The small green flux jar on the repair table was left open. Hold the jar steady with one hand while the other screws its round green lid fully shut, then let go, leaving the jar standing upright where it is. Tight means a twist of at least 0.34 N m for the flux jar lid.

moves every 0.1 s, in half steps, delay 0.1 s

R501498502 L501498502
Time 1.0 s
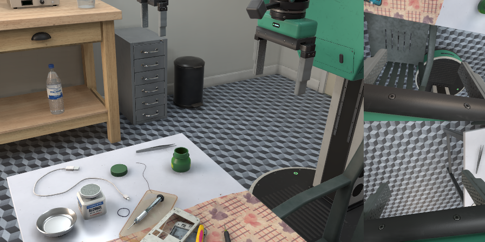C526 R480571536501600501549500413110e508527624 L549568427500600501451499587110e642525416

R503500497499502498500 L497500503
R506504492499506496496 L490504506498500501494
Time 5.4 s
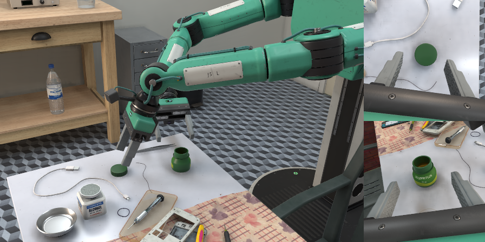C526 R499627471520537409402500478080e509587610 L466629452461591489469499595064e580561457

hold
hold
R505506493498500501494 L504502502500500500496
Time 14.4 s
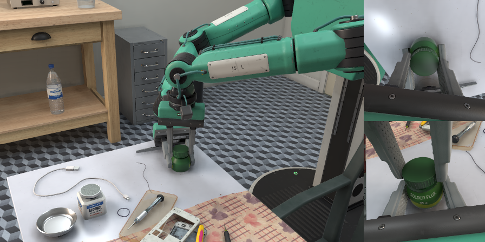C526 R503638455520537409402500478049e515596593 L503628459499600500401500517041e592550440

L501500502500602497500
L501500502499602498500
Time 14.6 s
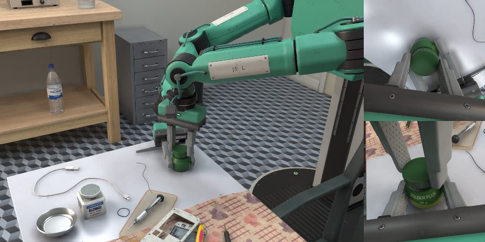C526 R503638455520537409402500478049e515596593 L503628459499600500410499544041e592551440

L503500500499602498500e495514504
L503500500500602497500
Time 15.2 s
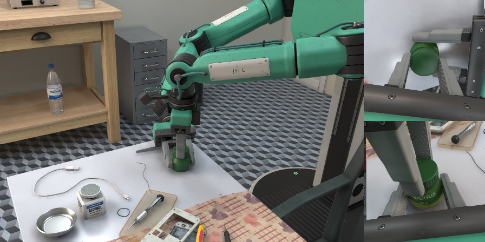C526 R503638455520536409402500478049e515596593 L503629459500600500516500599041e593554439

L501500502499602498500
L501500502499600498500e494506505
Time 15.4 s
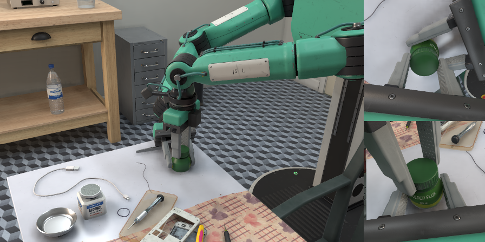C526 R503638455520536409402500478049e515596593 L503629459500600500553500585041e593554439

L501500502499600498500
L501500502499602498500
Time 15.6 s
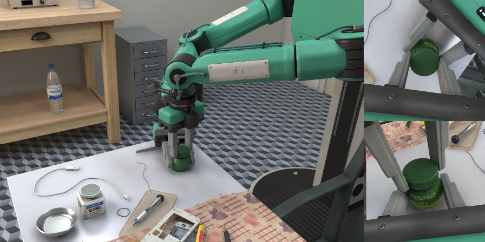C526 R503638455520536409402500478049e515596593 L503629459500600500581500559041e593555439

L501500502500602500500e495506504
L501500502500602500500
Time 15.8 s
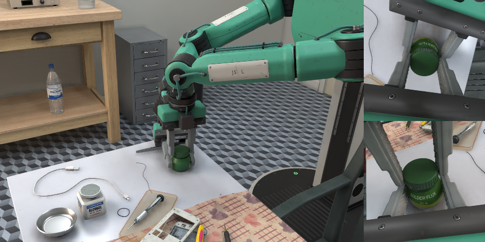C526 R503638455520536409402500478049e515596593 L503629459500600500597500524041e593556439

L501500502500600500500
L501500502500596500500e494506505
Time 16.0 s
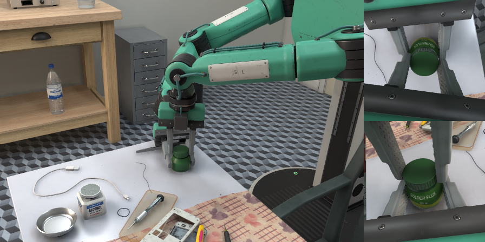C526 R503638455520537409402500478049e515596593 L503629459500600500599500485041e593556439

L501500502500588500500
L501500502500576500500
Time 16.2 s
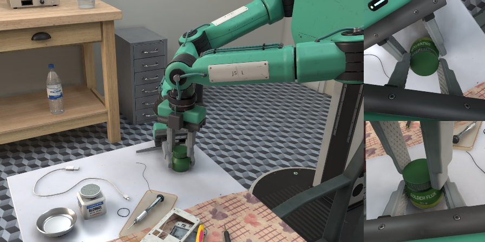C526 R503638455520537409402500478049e515595593 L503629459500600500587500450041e593556439

L503500500500564500500
L502500499500552500500
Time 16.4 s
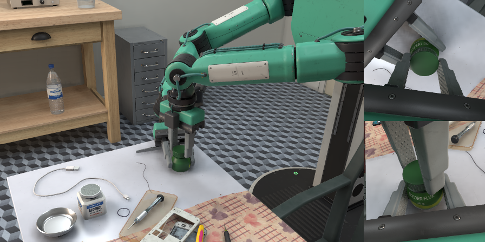C526 R503638455520536409402500479048e515595593 L503629459500600500569500427041e593556439

L502500499500540500500
L503500500497530500500e492500507
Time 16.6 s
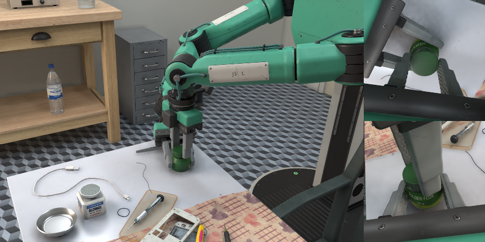C526 R503638455519537409402500480048e515595593 L502629459500600501554501416041e593557439

L503500500497518500500
L503500500500510500500
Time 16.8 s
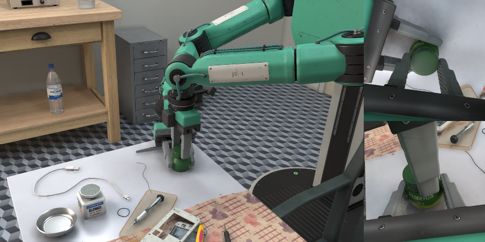C526 R503638455519536409402500480048e515595593 L502629459500600500545500411041e593557439

hold
hold
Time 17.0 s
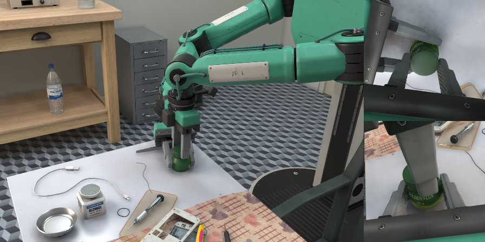C526 R503638455519536409402500480048e515595593 L502629459500600500542500409041e593557439

R504498502500496500528 L503500500499504498515
hold
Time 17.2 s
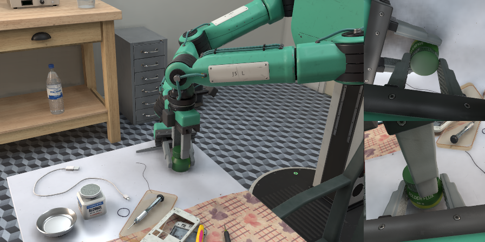C526 R503638455519537409402500480048e515595593 L502629459499600500542500409041e593557439

hold
R501496502
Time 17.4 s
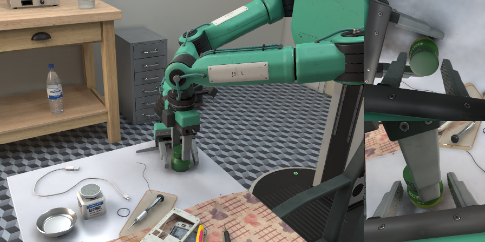C526 R503638455519537409402500479076e515596593 L503629458500600500541500409056e593557439

L503494503
R501494504 L501488502
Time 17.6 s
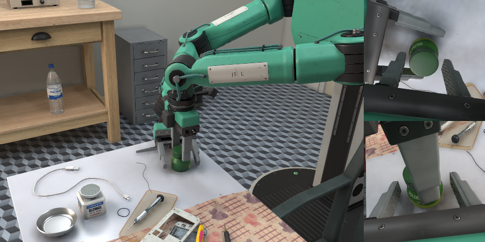C526 R503638455520537409402500478076e515596593 L503630458500600500541500409056e593557439

R501492510 L501480502
R499488520 L501464502
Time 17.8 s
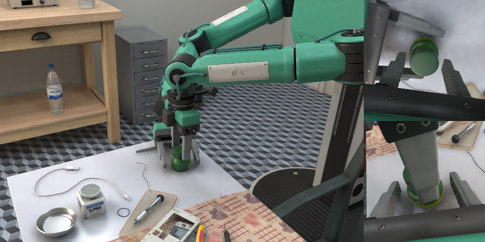C526 R503637455520537409402500478076e515595593 L503629459500600500541500409056e593556439

R496480532e488486529 L501448502
R491472548e483478544 L501434502
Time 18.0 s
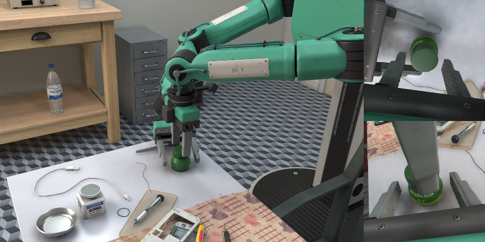C526 R503637457520537409402500478076e514595595 L502625459500600500541500409056e593555439

R489466557 L503422503
R489464563 L503420503e497464505
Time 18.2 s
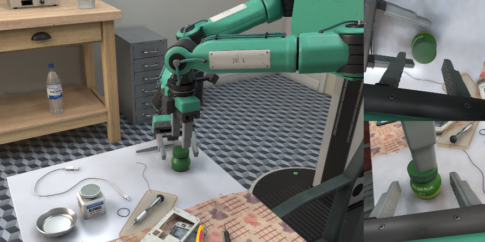C526 R502634462520537409402500478076e512592600 L502618458500600500541500409056e593551439

R490464562 L501426502e497462508
R492468552 L503440500
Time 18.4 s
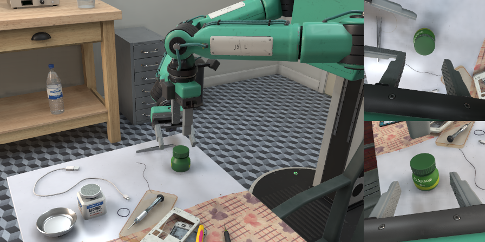C526 R500630469520537409402500479076e510589608 L502609459500600500541500409056e594547439

R494476539 L503456500
R495484525 L502470499
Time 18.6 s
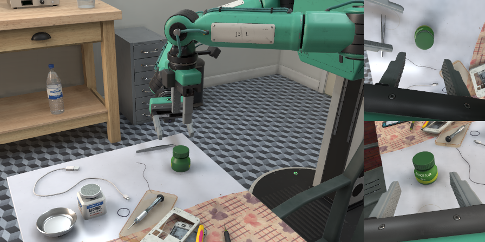C526 R499627474520537409402500479076e509586614 L502604459500600500541500409056e594543439

R498490515 L500482500
R501494507 L501490502
